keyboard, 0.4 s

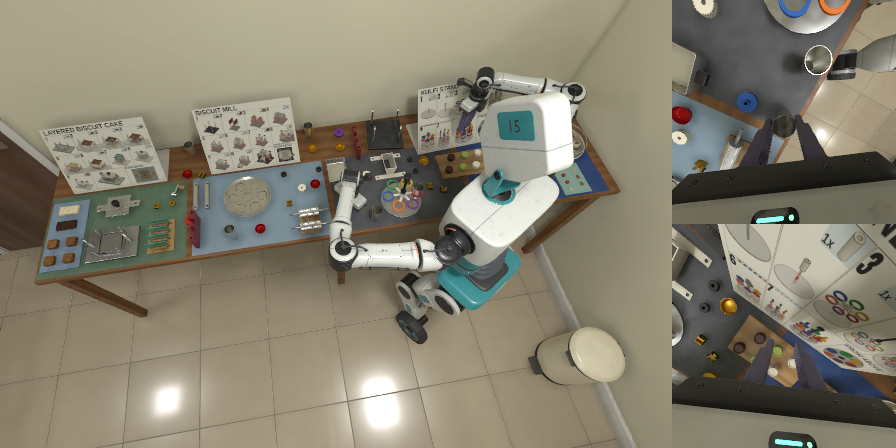R 547 1213 1094, 0 100 0, 76 0 65, 38. L 35 1286 696, 0 100 0, 70 0 -71, 40. Base. Camera 2175, -1 89 45, 100 2 0

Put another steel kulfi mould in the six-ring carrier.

L> d32 r80 w8 x10
